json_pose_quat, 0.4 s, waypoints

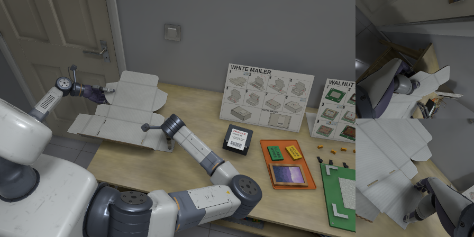R 559 -181 17, 4 1 -100, 97 26 4, 86, tips 15 -4 125, 21 98 126, 4 97 125, -12 98 122, -27 96 106. L 728 146 65, 14 -99 9, -52 1 86, 0, tips 15 -38 124, 21 -52 125, 4 -51 125, -13 -50 122, -27 -49 109. Base. Camera -140 -375 894, 67 15 -72, 24 -97 2
{"right": {"position": [0.559, -0.181, 0.017], "rotation": [0.014, 0.610, 0.792, 0.014], "gripper": 0.086, "thumb": [0.015, -0.004, 0.125], "index": [0.021, 0.098, 0.126], "middle": [0.004, 0.097, 0.125], "ring": [-0.012, 0.098, 0.122], "little": [-0.027, 0.096, 0.106]}, "left": {"position": [0.728, 0.146, 0.065], "rotation": [0.697, 0.660, -0.131, 0.248], "gripper": 0.000, "thumb": [0.015, -0.038, 0.124], "index": [0.021, -0.052, 0.125], "middle": [0.004, -0.051, 0.125], "ring": [-0.013, -0.050, 0.122], "little": [-0.027, -0.049, 0.109]}, "base": [0.000, 0.000, 0.000]}

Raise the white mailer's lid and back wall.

{"right": {"position": [0.555, -0.179, 0.020], "rotation": [0.008, 0.601, 0.799, 0.006], "gripper": 0.078, "thumb": [0.015, 0.005, 0.125], "index": [0.021, 0.094, 0.126], "middle": [0.004, 0.095, 0.125], "ring": [-0.012, 0.096, 0.122], "little": [-0.028, 0.096, 0.106]}, "left": {"position": [0.727, 0.147, 0.065], "rotation": [0.697, 0.660, -0.128, 0.249], "gripper": 0.001, "thumb": [0.015, -0.039, 0.124], "index": [0.021, -0.052, 0.124], "little": [-0.028, -0.050, 0.109]}}
